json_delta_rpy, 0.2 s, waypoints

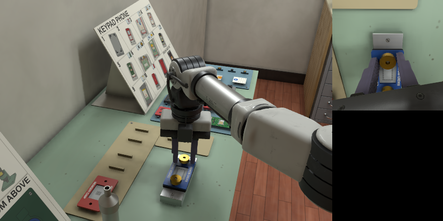R 714 37 48, 0 1 -100, -97 -23 0, 30. Base. Camera 570 638 563, 26 -81 -53, -95 -30 1

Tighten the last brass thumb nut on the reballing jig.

{"arm": {"position": {"x": 0.0, "y": 0.1, "z": 0.0}, "rotation": {"roll": -0.5, "pitch": -0.2, "yaw": 29.5}}, "base": {"forward": 0.1, "left": 0.0, "turn_left": 0.0}}
